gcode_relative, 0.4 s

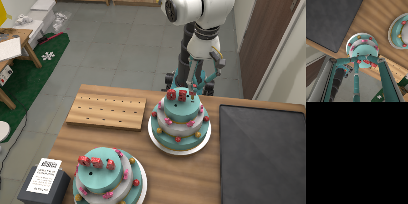R 651 87 1085, 0 0 -100, 11 -99 0, 3, tips 0 -3 199, 9 4 199, -10 4 198. Base. Camera 1144 103 1638, -58 -19 -79, -27 96 -4

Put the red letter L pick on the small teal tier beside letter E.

G91 G1 X0.4 Y0.0 Z-4.8 A0.0 B0.0 C-0.2 S0.0
M100 (middle) -0.2 0.6 1.1
